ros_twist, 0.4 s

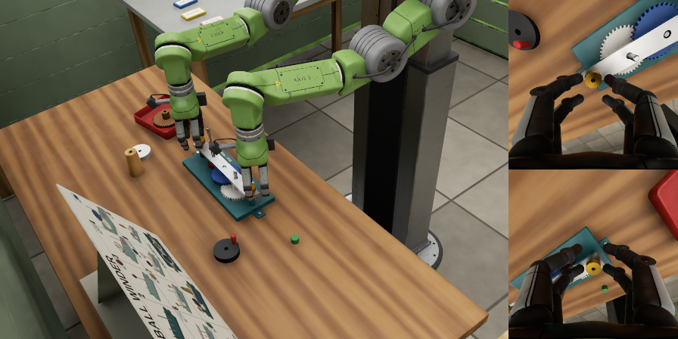R 496 -117 923, -1 0 -100, -54 -84 0, 29, tips 18 -23 146, 18 22 146, -18 23 147, -18 -23 146. L 465 129 923, 0 0 -100, -53 -85 0, 30, tips 18 23 147, 18 -23 146, -18 -23 147, -18 23 147. Base. Camera 903 921 1780, -36 -65 -67, -83 56 -10

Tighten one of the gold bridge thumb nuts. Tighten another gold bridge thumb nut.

right_twist: {linear: {x: 0.003, y: 0.031, z: 0.001}, angular: {x: 0.00, y: -0.01, z: 1.91}}
right_gripper: {position: 0.030}
right_thumb: {thumb_x: 0.000, thumb_y: 0.000, thumb_z: 0.000}
right_index: {index_x: 0.000, index_y: 0.000, index_z: 0.000}
right_middle: {middle_x: 0.000, middle_y: 0.000, middle_z: 0.000}
right_ring: {ring_x: 0.000, ring_y: 0.000, ring_z: 0.000}
left_twist: {linear: {x: -0.004, y: -0.032, z: -0.001}, angular: {x: 0.00, y: 0.00, z: 1.91}}
left_gripper: {position: 0.030}
left_thumb: {thumb_x: 0.000, thumb_y: 0.000, thumb_z: 0.000}
left_index: {index_x: 0.000, index_y: 0.000, index_z: 0.000}
left_middle: {middle_x: 0.000, middle_y: 0.000, middle_z: 0.000}
left_ring: {ring_x: 0.000, ring_y: 0.000, ring_z: 0.000}
cmd_vel: {linear: {x: 0.000, y: 0.000}, angular: {z: 0.000}}
